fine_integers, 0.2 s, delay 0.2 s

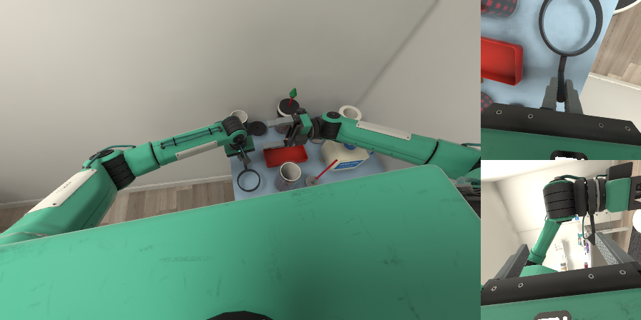R 433 -169 319, 0 100 0, 0 0 -100, 110. L 485 -98 105, 0 -16 -99, 0 99 -16, 12. Base. Camera 118 -17 801, 45 -9 -89, -19 -98 0
43296,-16862,31932,-15707,52,-10,10972,48476,-9757,10461,-18,31295,-2502,1193,0,0,0

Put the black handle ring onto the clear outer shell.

43269,-16665,31975,-15730,35,-18,10972,49786,-4843,17511,-52,29592,-10792,24,-1,23,1
